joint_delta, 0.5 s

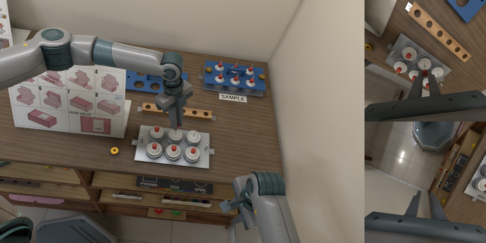R joints 99 79 -108 114 -92 81 -100, 477 -492 132, 0 0 -100, 71 71 0, 30. L joints 82 -2 -87 63 91 -78 -42, 651 -166 115, -7 -25 -97, 96 -26 0, 16. Torso joints 786. Base. Camera 171 -388 950, 50 22 -84, 55 -83 12

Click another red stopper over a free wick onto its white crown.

L463495489481475526484484 B500500500
